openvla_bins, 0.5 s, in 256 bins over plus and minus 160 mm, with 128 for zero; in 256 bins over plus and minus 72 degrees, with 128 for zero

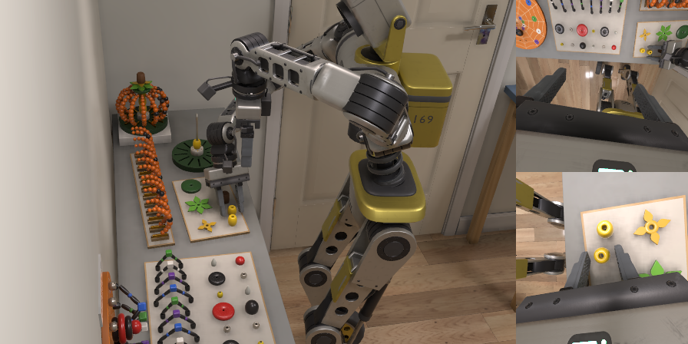R -71 101 1760, 13 97 18, -93 19 -33, 41. L -25 -58 1336, -5 80 60, -2 -60 80, 110. Base. Camera 1160, 5 -80 -60

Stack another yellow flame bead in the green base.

128 128 128 128 128 128 2 128 128 128 128 128 128 255 128 128 128
